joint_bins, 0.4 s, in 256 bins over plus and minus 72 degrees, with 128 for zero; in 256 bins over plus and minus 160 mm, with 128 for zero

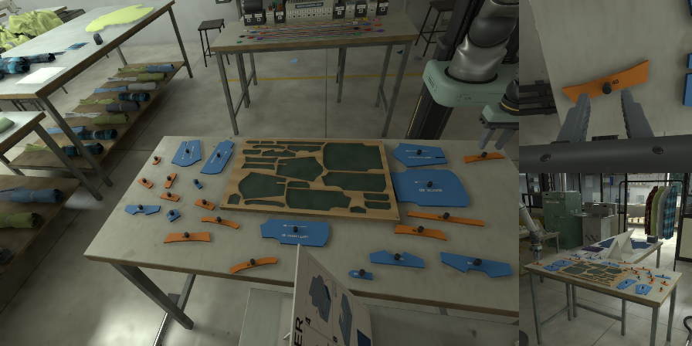R joints 15 23 8 132 -7 25 -1, 407 -50 53, 0 0 -100, 0 -100 0, 33. Torso joints 522. Base. Camera 1103 -547 616, -68 -21 -71, -18 98 -12

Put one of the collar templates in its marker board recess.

127 134 126 128 126 122 129 76 128 128 128 128
